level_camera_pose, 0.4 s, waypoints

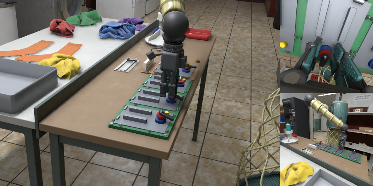R 125 460 1019, 1 100 0, 33 -1 95, 31. Camera 515, 2 42 91, 100 -5 0
R531615505501600500533499595031

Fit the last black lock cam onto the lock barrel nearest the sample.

R530610509500600500532500595032
